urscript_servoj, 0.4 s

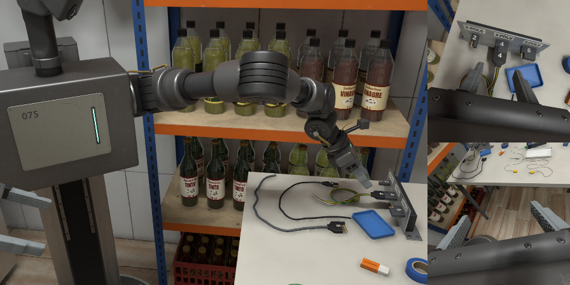R joints 73 45 -42 132 -65 8 -76, 439 -84 243, 14 85 -51, 98 -19 -5, 110. L joints 111 15 108 107 45 -25 25, 424 727 99, 37 54 -76, 82 -57 0, 54. Torso joints 646. Camera 1065 -50 687, -80 39 -46, 44 90 -1
servoj([1.2787, 0.7774, -0.7415, 2.3084, -1.1344, 0.1480, -1.3324]) # right
rq_move(0) # right
servoj([1.9406, 0.2633, 1.8886, 1.8741, 0.7872, -0.4342, 0.4323]) # left
rq_move(130) # left
set_torso([0.646])

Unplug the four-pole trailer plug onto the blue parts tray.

servoj([1.2794, 0.7759, -0.7423, 2.3073, -1.1350, 0.1477, -1.3324]) # right
servoj([1.9233, 0.2720, 1.8992, 1.8493, 0.7765, -0.4370, 0.4521]) # left
